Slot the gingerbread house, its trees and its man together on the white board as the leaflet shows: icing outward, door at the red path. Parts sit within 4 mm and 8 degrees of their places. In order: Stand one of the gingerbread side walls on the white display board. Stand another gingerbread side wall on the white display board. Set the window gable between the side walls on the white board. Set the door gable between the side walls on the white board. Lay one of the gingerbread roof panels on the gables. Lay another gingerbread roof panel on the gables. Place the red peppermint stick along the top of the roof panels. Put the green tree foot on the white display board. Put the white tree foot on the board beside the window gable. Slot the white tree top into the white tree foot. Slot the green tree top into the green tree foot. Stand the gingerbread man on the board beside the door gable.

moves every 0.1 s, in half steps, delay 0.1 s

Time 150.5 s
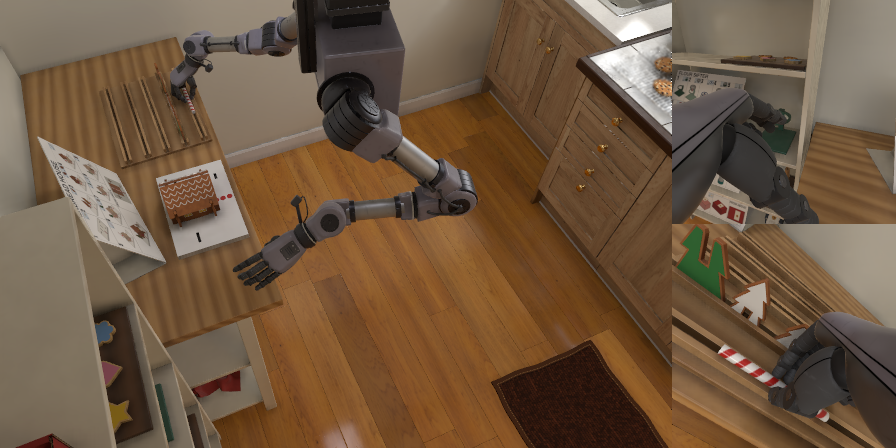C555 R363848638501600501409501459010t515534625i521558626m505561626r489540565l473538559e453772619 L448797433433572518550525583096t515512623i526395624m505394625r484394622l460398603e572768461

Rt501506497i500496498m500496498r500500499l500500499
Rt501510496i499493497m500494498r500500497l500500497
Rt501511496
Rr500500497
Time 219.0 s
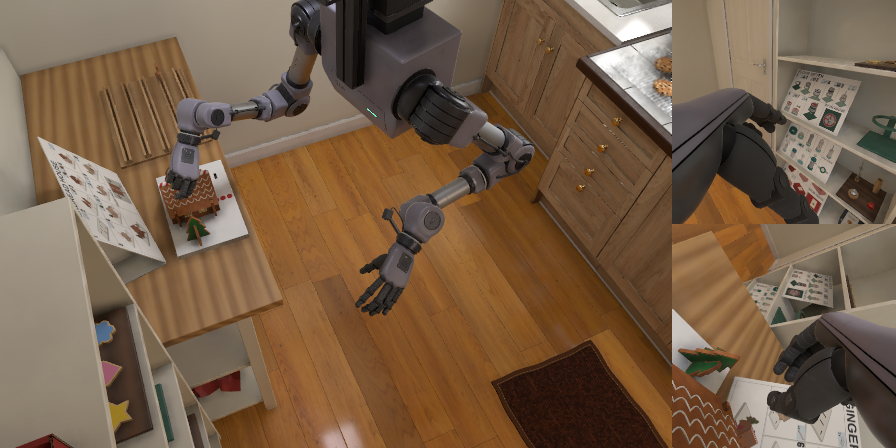C555 R387807498451585482527495404019t515530624i522564625m505564625r489540566l473538559e463790576 L516797412433572485505525597096t515512623i526395624m505394625r484394622l460398603e612768495

R437500571497532480500
R437500573497530480500
R437500573499530480500
R435498573499532480500i500501500
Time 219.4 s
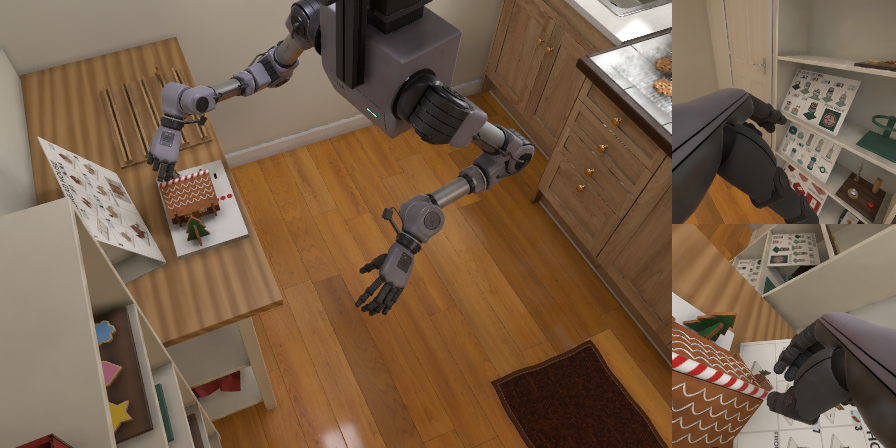C555 R374807514462592490503491400021t515529624i522565625m505565626r489540566l473538559e451778594 L516797412433572485505525597096t515512623i526395624m505394625r484394622l460398603e612768495

R435498572499530482500
R437500571499530482500t500499500m500501500
R439500573499530482500
R439500571499530482500
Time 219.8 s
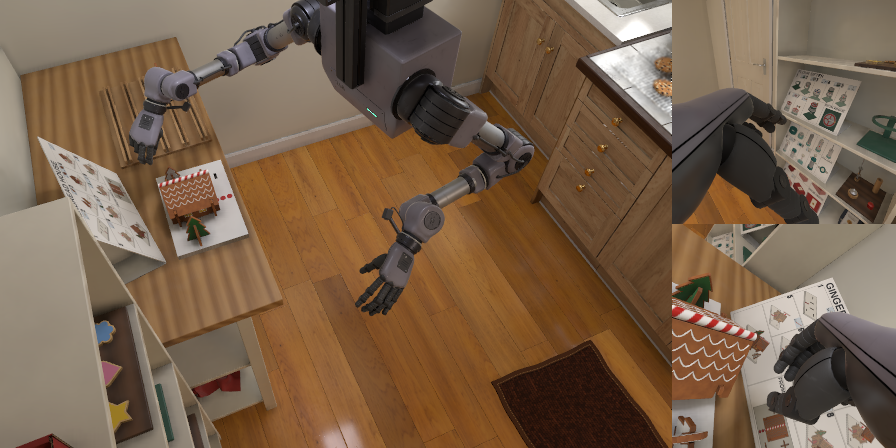C555 R360807531475597497478491403022t515529624i522566625m505565626r489540566l473538559e442766603 L516797412433572485505525597096t515512623i526395624m505394625r484394622l460398603e612768496

R437500571499530480500
R439500571499530482500
R441500571499528482500
R447502561499526484500
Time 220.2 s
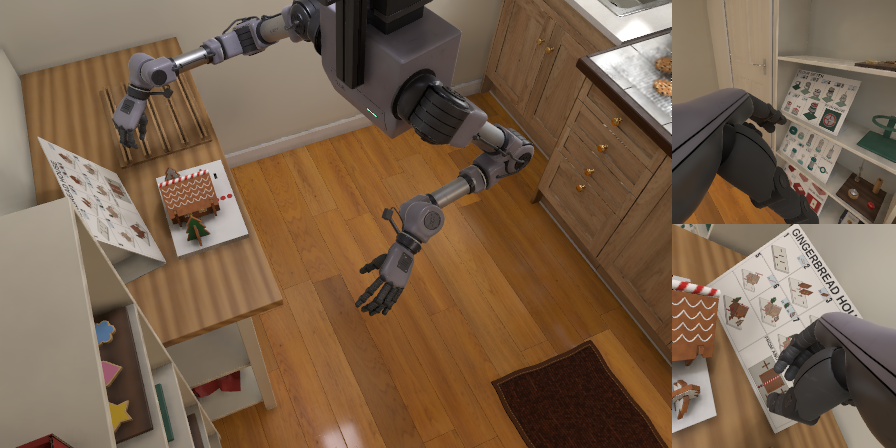C555 R347807547489599500455495411023t515528624i522566625m505566626r489540566l473538559e435759604 L516797412433572484505525597096t515512623i526395624m505394625r484394622l460398603e612768496

R457500548500520488500
R473500531501514492500
R486500514
hold
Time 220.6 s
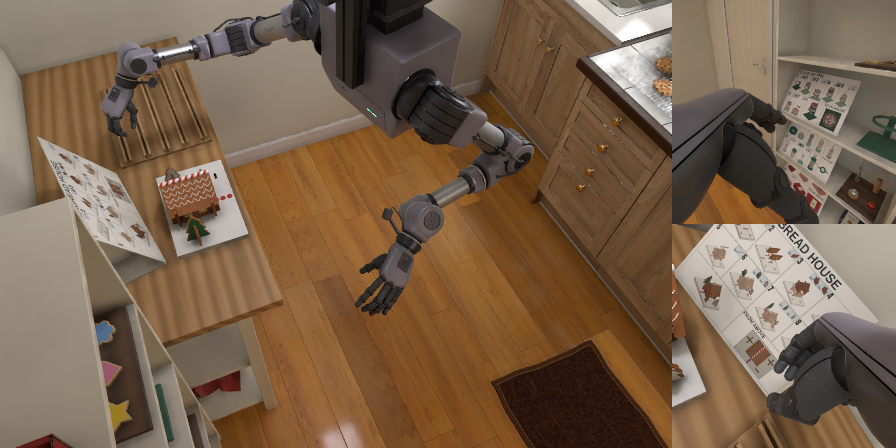C555 R338807558500600499441499419023t515528624i522566625m505566626r489540566l473538559e429757599 L516797412433572484505525597096t515512623i526395624m505394625r484394622l460398603e612768496

hold
hold
B502498496
B507492486
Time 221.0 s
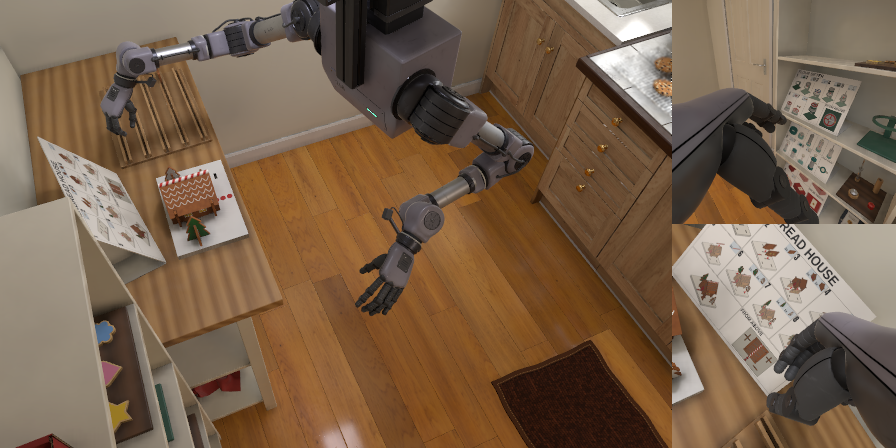C555 R338807558500600500441500419023t515528624i522566625m505566626r489540566l473538559e429757599 L516797412433572484505525597096t515512623i526395624m505394625r484394622l460398603e611768496

B515484473
R496498503 B522476459
B528470447
B532465438
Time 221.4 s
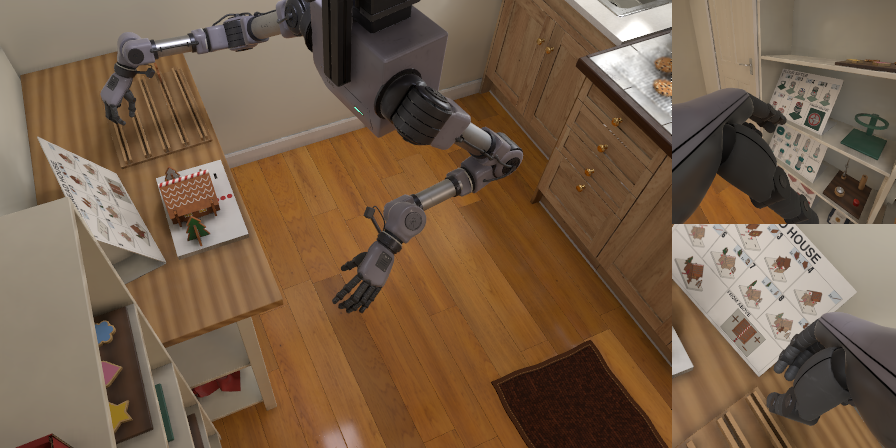C555 R333808575499600500435500424023t515528624i522566625m505566626r489540566l473538559e427757608 L499797415432572490513525596096t515512623i526395624m505394625r484394622l460398603e601768491

B535462433
B536460430
B537459429
B535461433
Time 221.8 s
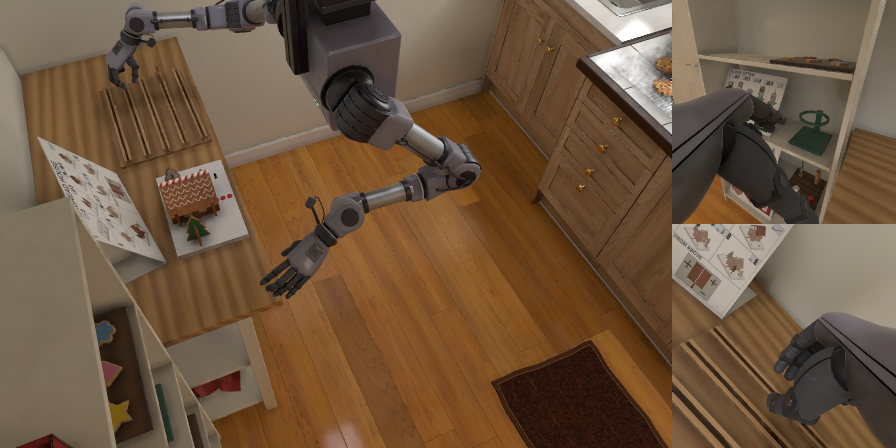C555 R327808618499600500421499439023t515528624i522566625m505566626r489540566l473538559e426757632 L457797428431572504532525591096t515512623i526395624m505394625r484394622l460398603e572768481

B531465440
B526472450
B521478460
B514486473
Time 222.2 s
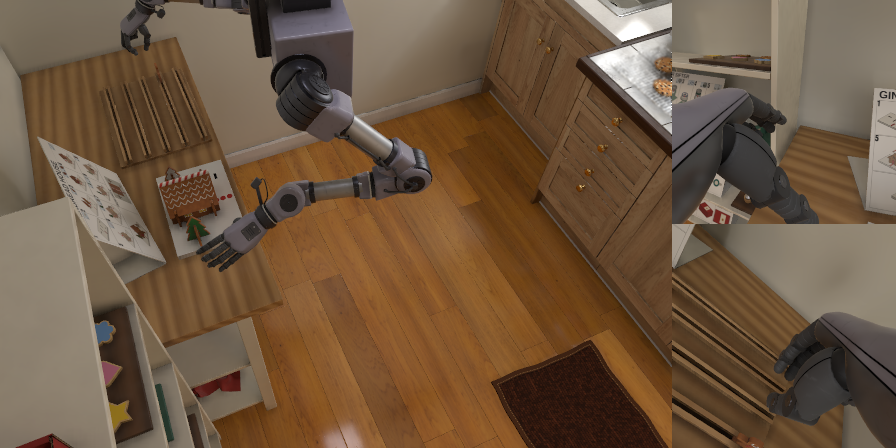C555 R329807659499600500411499454023t515528624i522566625m505566626r489540566l473538559e429757653 L421798448433572517548525584096t515512623i526395624m505394625r484394622l460398603e544768479

B506494488
hold
hold
hold
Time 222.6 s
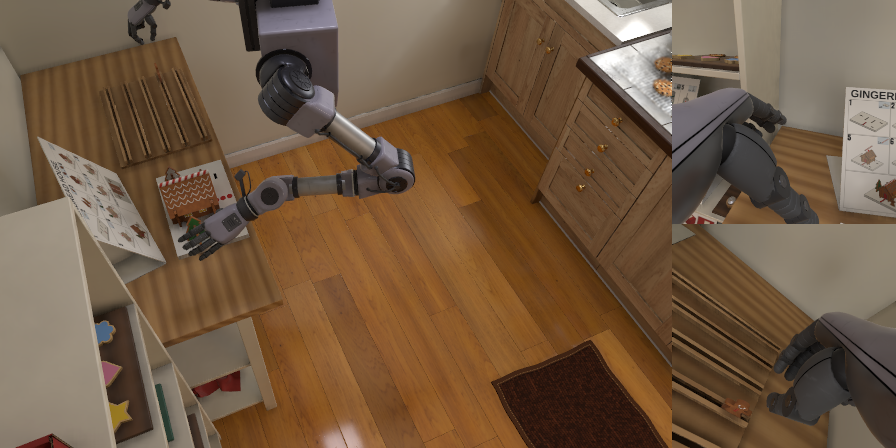C555 R331808669499600500409500459023t515528624i522566625m505566626r489540566l473538559e430757659 L412797454434572520552525581096t515512623i526395624m505394625r484394622l460398603e537768479

hold
hold
R500514500
R500532500
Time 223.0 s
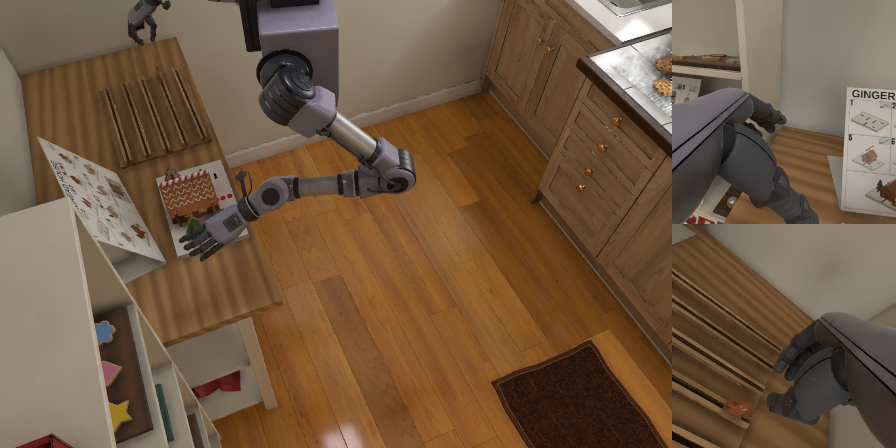C555 R331808669499600500409500459023t515528624i522566625m505566626r489540566l473538559e430757659 L412797454434572520552525581096t515512623i526395624m505394625r484394622l460398603e537768478

R502548500
R502556502
R502560502
R502556500
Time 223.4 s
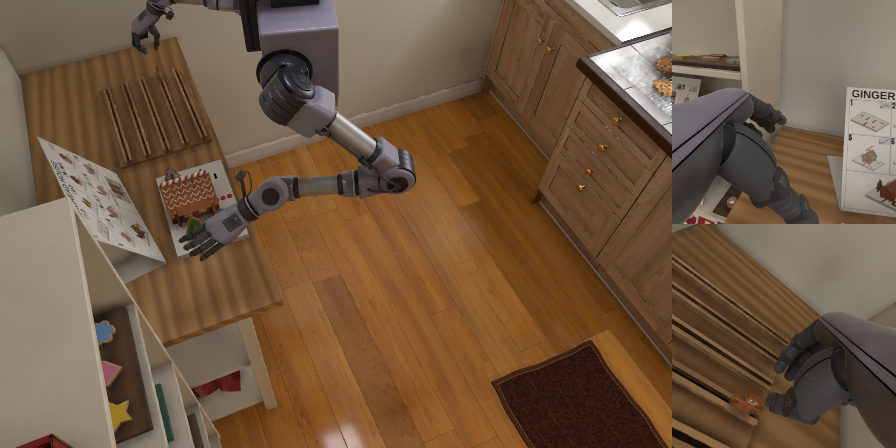C555 R331819669500600500409500459023t515528624i522566625m505566626r489540566l473538559e429761655 L412797454434572520552525581096t515512623i526395624m505394625r484394622l460398603e537768479

R502546502
R500530502
R500514500
R500504500
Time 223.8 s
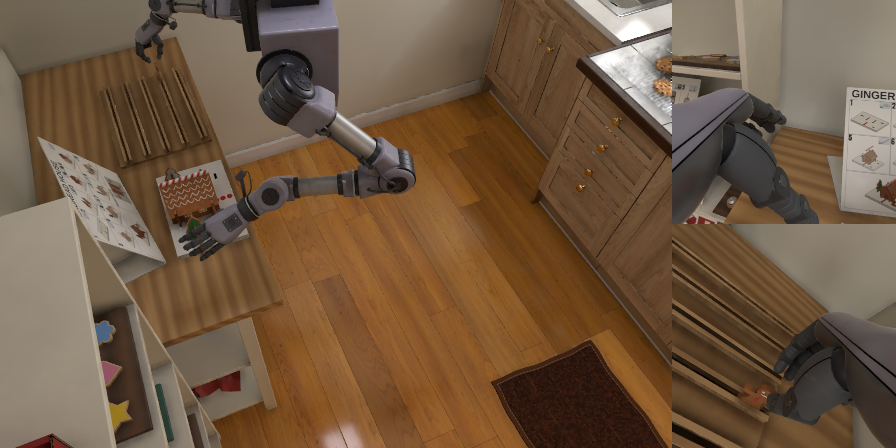C555 R331828669500600500409500459023t515528624i522566625m505566626r489540566l473538559e426765651 L412797454434572520552525581096t515512623i526395624m505394625r484394622l460398603e537768479

hold
hold
R500500500
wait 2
R502502498
hold
R500500500
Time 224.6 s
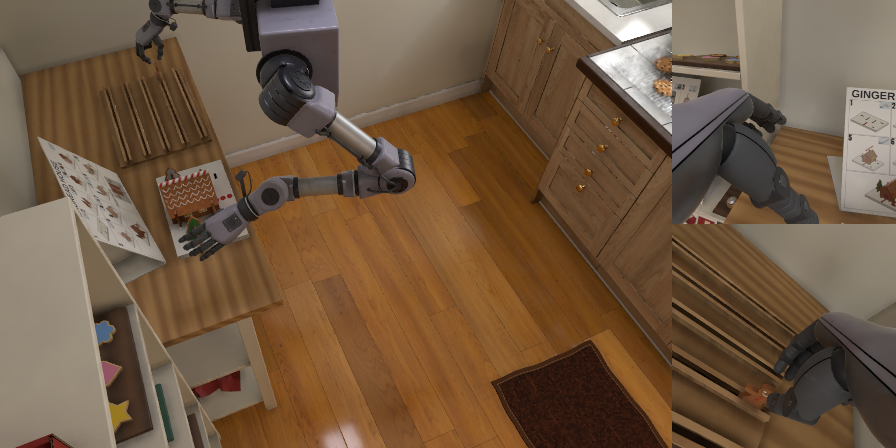C555 R332828669500600500409500459023t515528624i522566625m505566626r489540566l473538559e426765650 L412797454434572520552525581096t515512623i526395624m505394625r484394622l460398603e537768479

hold
hold
R500514500500500498500
R500530500t500501500i500498500m500497500
R500540498t500502500i500499500m500498499
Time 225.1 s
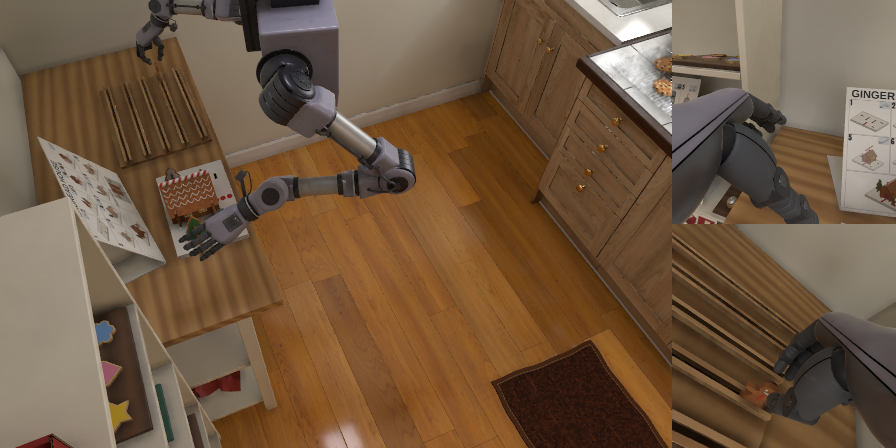C555 R332830669500600500409500459023t515528624i522566625m505566626r489540566l473538559e425765650 L412797454434572520552525581096t515512623i526395624m505394625r484394622l460398603e537768478

R498544500t501507498i500496499m500496498r500500498l500500499
R498540500t500502500i500497500m500498500r500499500l500500501
R500530498t500501500i500499500m500499500r500500501l500500501
R500516500t500505499i500497499m500497499r500500499l500500499
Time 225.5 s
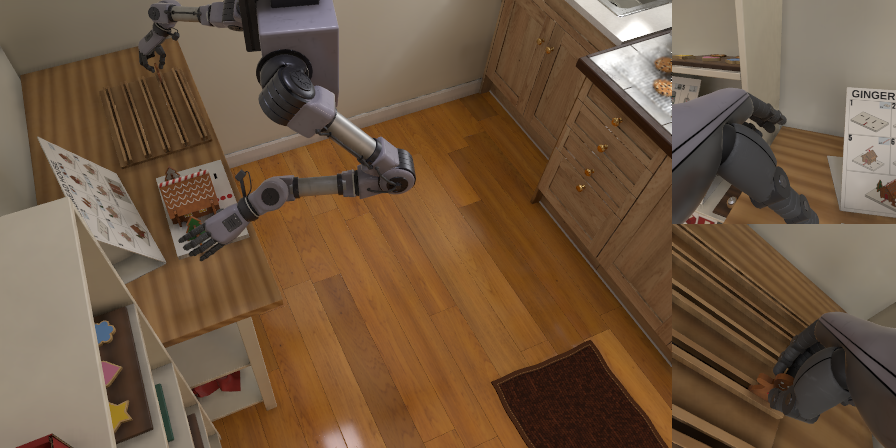C555 R331840669500600500409500459016t515531624i522562625m505562625r489540566l473538560e420767644 L412797454434572520552525581096t515512623i526395624m505394625r484394622l460398603e537768479

Rt500500501i500499500m500499500r500500501l500500499
Rt500501500i500499500m500499500r500501500
Rt501506498i500496499m500497499r500500498l500500499
Rt500501500i500499500m500499500r500500501l500500501
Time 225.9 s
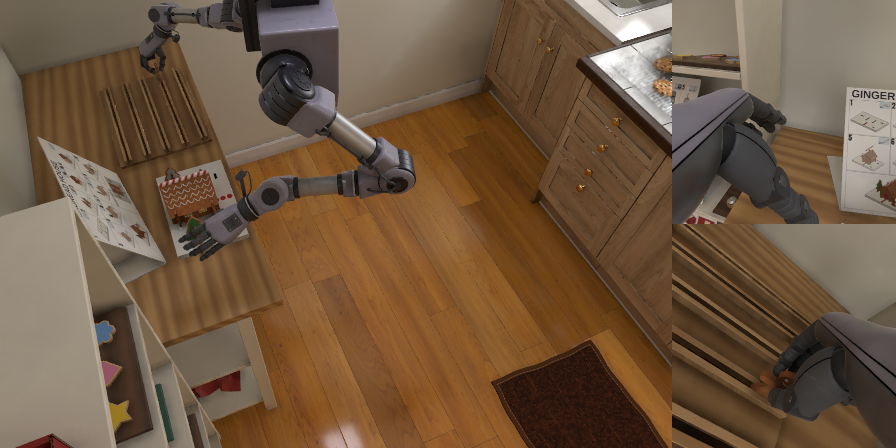C555 R331840669500600500409500459011t515534623i522560625m505560624r489540565l473538559e419767644 L412797454434572520552525581096t515512623i526395624m505394625r484394622l460398603e537768479

Rt500502501i500497501m500497501r500500501
hold
Rt500502501i500496501m500496501
Rt500504500i499494500m500495500
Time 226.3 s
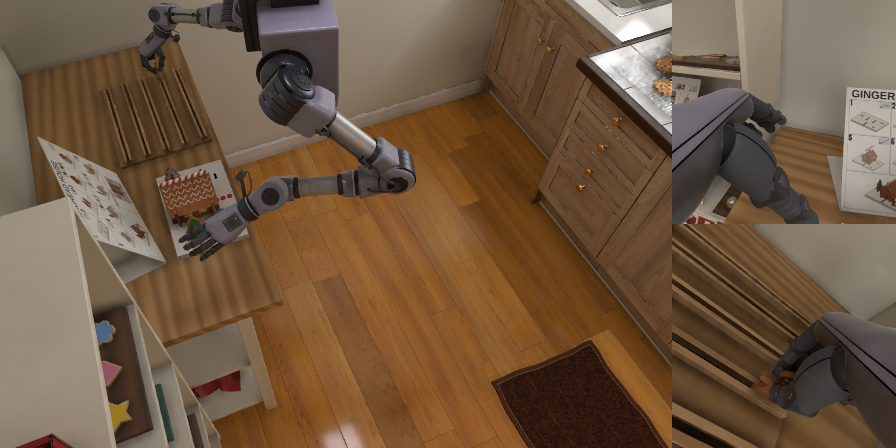C555 R331840669500600500409500459007t515536624i521558626m505558625r489540566l473538560e419767644 L412797454434572520552525581096t515512623i526395624m505394625r484394622l460398603e537768479

Rt500505500i499493500m500495500
Rt500503499i500497499m500498499
Rt501511496i500495497m500497497r500500498l500500498
Rt502517493i499493496m500494496r500500497
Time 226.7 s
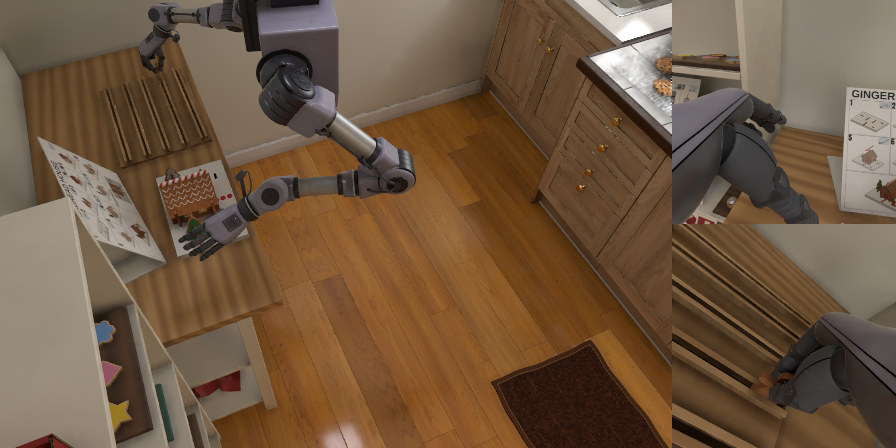C555 R331840669500600500409500459004t515536625i521555626m505555626r489540566l473538560e419767644 L412797454434572520552525581096t515512623i526395624m505394625r484394622l460398603e537768478

Rt502519493i499491496m500493496l500500497
Ri499490496m500492496r500500497
Rt502516494r500500497l500500498
Rl500500498
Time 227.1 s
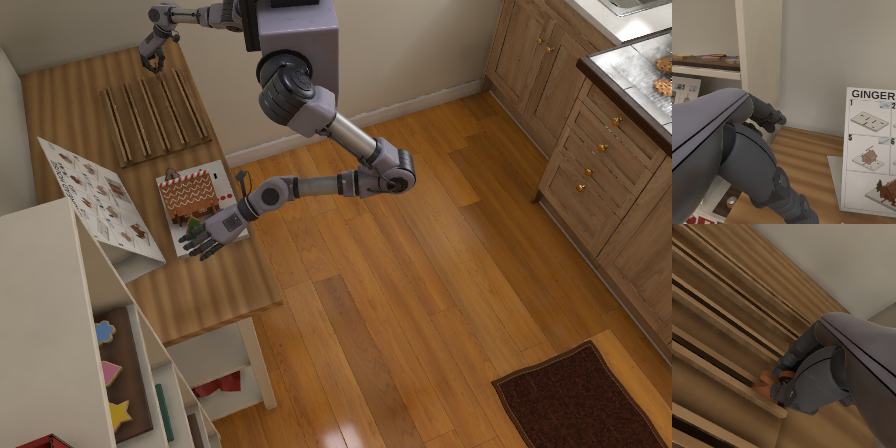C555 R331840669500600500409500459002t515538624i521555626m505555625r489540562l473538556e419767644 L412797454434572520552525581096t515512623i526395624m505394625r484394622l460398603e537768478

Rr500500497l500500498
R500496500
R500482500r500501497l500501498
R502464500
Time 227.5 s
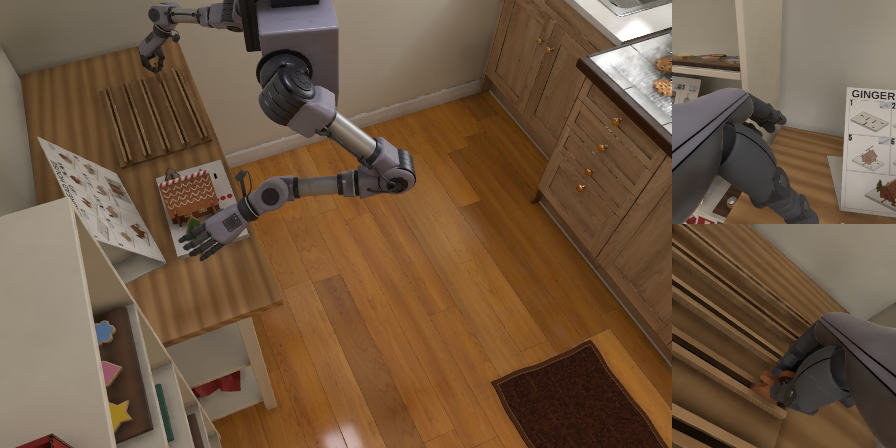C555 R331839669500600500409500459002t515538624i521555626m505555625r489541559l473538554e420767644 L412797454434572520552525581096t515512623i526395624m505394625r484394622l460398603e537768479

R507448491500502500500
R514438475500506500500m500492497r500501498l500501498
R526438451498510500500
R537444431498512500500
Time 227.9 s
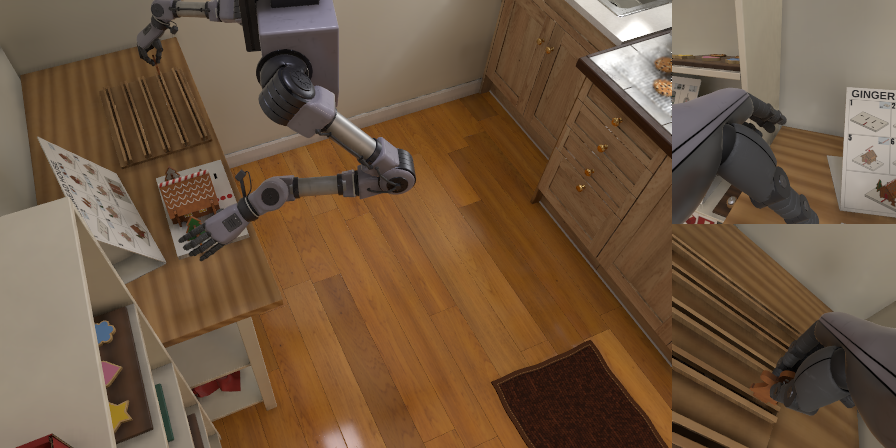C555 R333827665500600501407500462002t515538624i521555626m505555625r488542557l472539552e429767650 L412797454434572520552525581096t515512623i526395624m505394625r484394622l460398603e537768478

R542448422498514500500
R542448420498514500500
R542446420498514500500
R542446420498514498500
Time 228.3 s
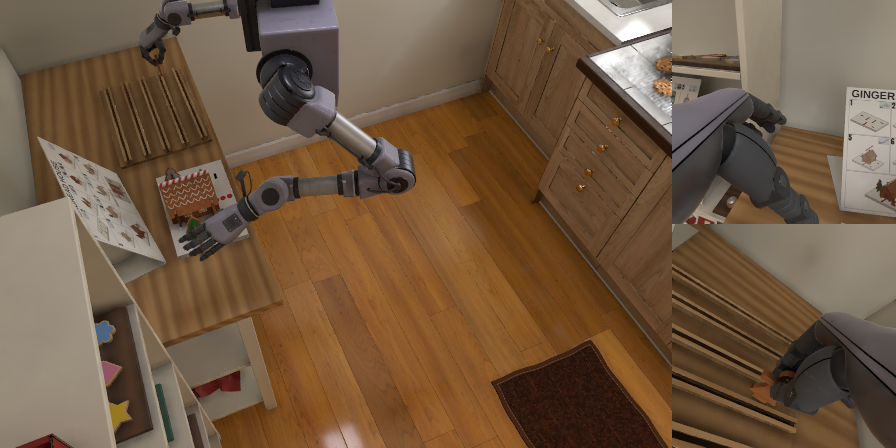C555 R343814646500600501404500473002t515538624i521555626m505555625r488542556l472539551e448763660 L412797454434572520552525581096t515512623i526395624m505394625r484394622l460398603e537768478

R540448422498514498500
R538448425498514500500
R537450429500512500500
R534458438500510498500
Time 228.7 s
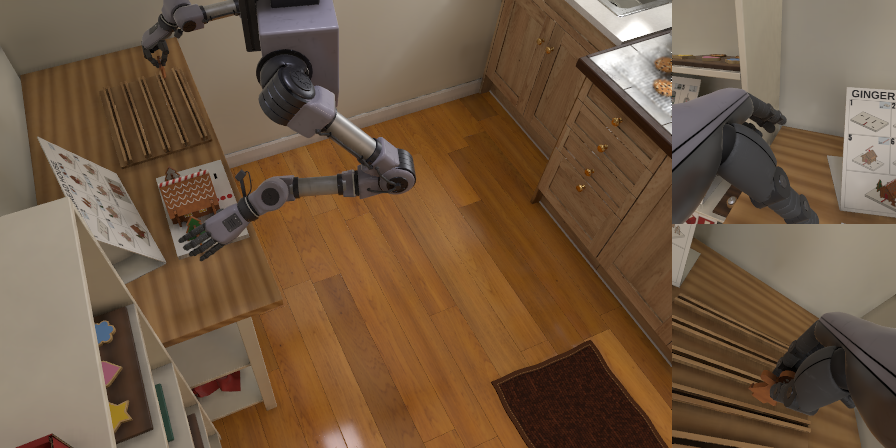C555 R351804631499600500402499482002t515538624i521555626m505555625r488542556l472539551e453761662 L412797454434572520552525581096t515512623i526395624m505394625r484394622l460398603e537768478

R524468451498508498500
R515478469498506498500
R508488485
hold
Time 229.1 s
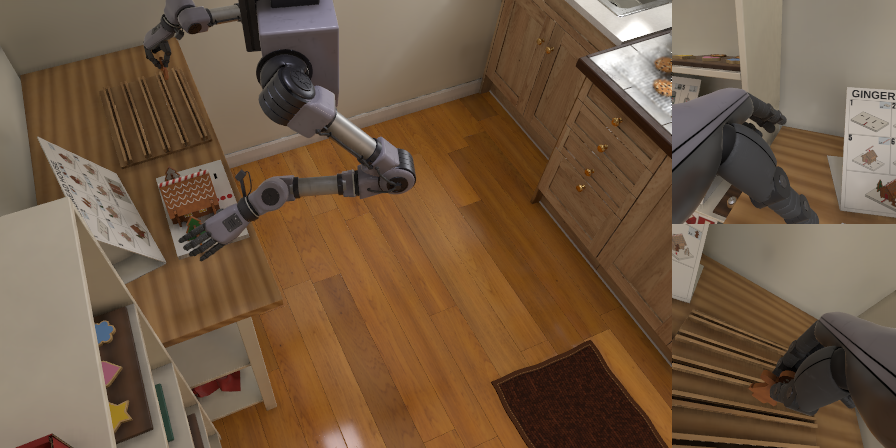C555 R356797622500600499401500488002t515538624i521555626m505555625r488542556l472539551e454766658 L412797454434572520552525581096t515512623i526395624m505394625r484394622l460398603e537768479

R500500500500500500500
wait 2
B499501501
B495505504
B489513509
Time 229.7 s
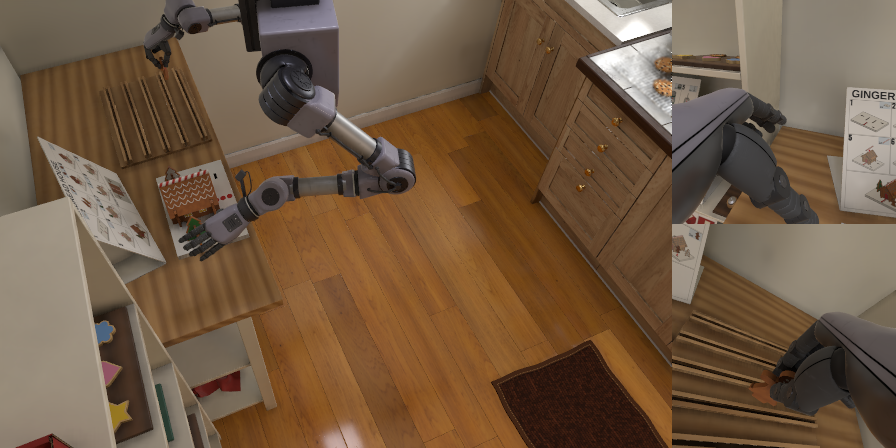C555 R356797622500600499401500488002t515538624i521555626m505555625r488542556l472539551e454767657 L412797454434572520552525581096t515512623i526395624m505394625r484394622l460398603e537768478

B481522515
B473530520
B467536525
B461541529
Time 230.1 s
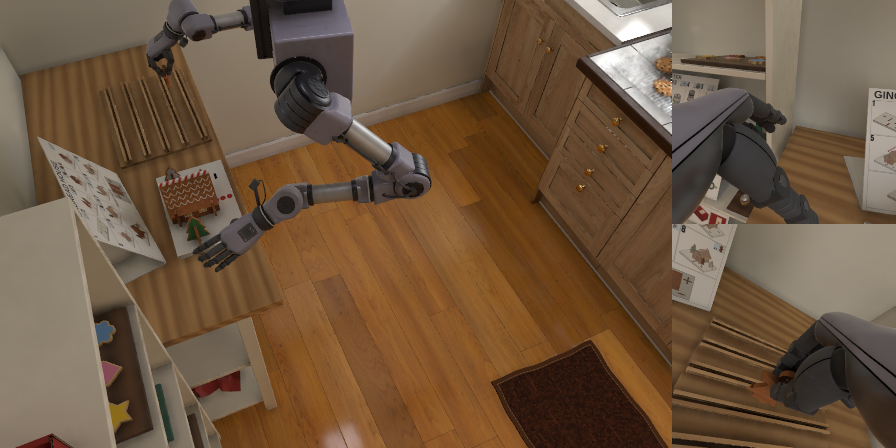C555 R362797609500600499401500484002t515538624i521555626m505555625r488542556l472539551e458767649 L425797444433572517549525583096t515512623i526395624m505394625r484394622l460398603e548768474

B458545532
B457546533
B457546532
B458544531
